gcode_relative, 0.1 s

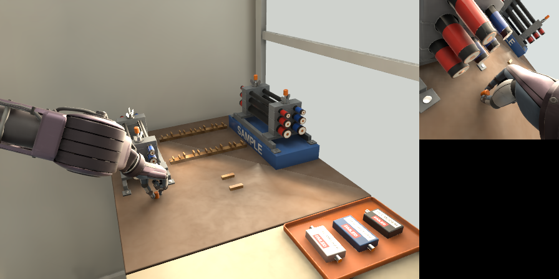R 462 -146 15, -1 0 -100, 100 0 -1, 3, tips 12 28 104, 13 50 105, 6 37 57, -9 34 52, -18 34 46. Base. Camera 197 -841 529, 49 75 -44, 82 -57 -7

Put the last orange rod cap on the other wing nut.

G91 G1 X-0.1 Y-0.1 Z4.5 A0.0 B0.0 C0.0 S0.0
M100 (middle) 0.0 0.1 -1.5
M100 (ring) 0.1 0.0 -1.0
M100 (little) -0.5 -0.3 -1.7
